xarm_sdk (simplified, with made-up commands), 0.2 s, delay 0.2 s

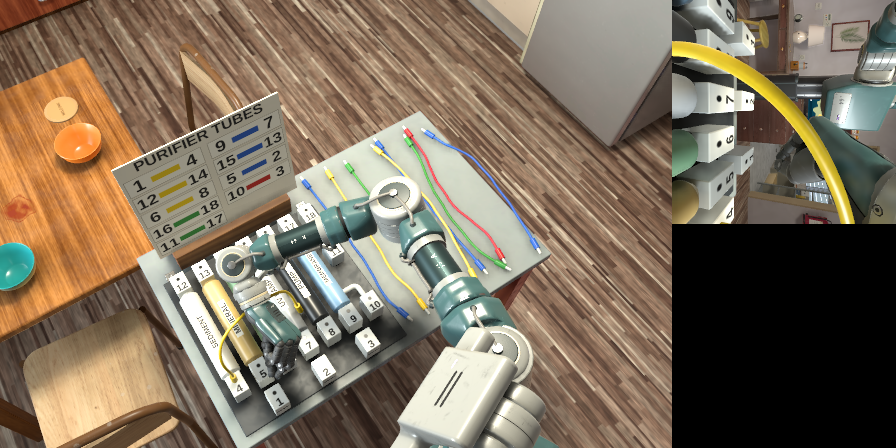R 410 -53 923, -22 73 -65, -98 -17 15, 0, tips 15 41 124, 17 53 126, 6 44 69, -10 40 61, -20 39 55. Base. Camera 131 190 2092, 25 -43 -87, -87 -49 -1
arm.set_servo_cartesian([410.0, -53.5, 923.1, 167.3, 48.6, -89.8])
arm.set_gripper_position(0)
arm.move_thumb(15.2, 41.3, 124.3)
arm.move_index(17.2, 52.5, 125.6)
arm.move_middle(6.3, 43.8, 69.4)
arm.move_ring(-9.6, 40.1, 61.5)
arm.move_little(-20.5, 39.3, 55.1)
base.move(0.0, 0.0, 0.0)

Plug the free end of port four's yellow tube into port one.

arm.set_servo_cartesian([402.5, -74.5, 938.6, 167.5, 47.2, -97.4])
arm.set_gripper_position(49)
arm.move_thumb(14.9, 29.1, 124.3)
arm.move_index(16.0, 64.7, 126.6)
arm.move_middle(6.3, 43.7, 72.9)
arm.move_ring(-9.6, 41.1, 64.6)
arm.move_little(-19.8, 37.9, 57.3)
